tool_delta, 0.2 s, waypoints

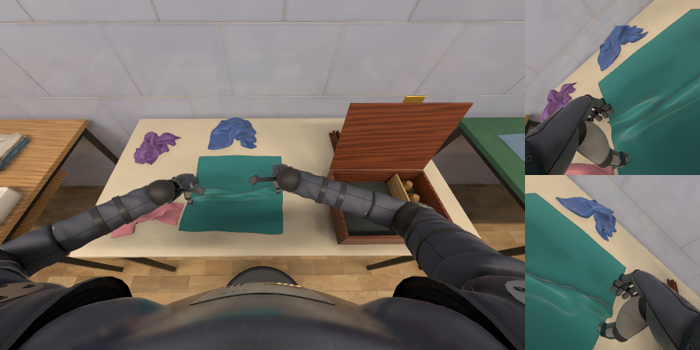R 57 647 373, 0 100 -2, -4 2 100, 58, tips 15 10 124, 21 84 125, 4 84 125, -13 84 121, -28 87 109. L -274 661 339, 0 100 -2, 3 -2 -100, 73, tips 15 -3 124, 21 -91 126, 4 -91 125, -13 -92 122, -27 -92 108. Base. Head 0 57. Camera 707, 0 84 54, 100 0 0

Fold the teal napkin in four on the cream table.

R500497500500500500509t500494500i500505500m500505500r500505500l500502500 L500498496500500500503t500502500i500498500m500498500r500499500l499498499 B500500500
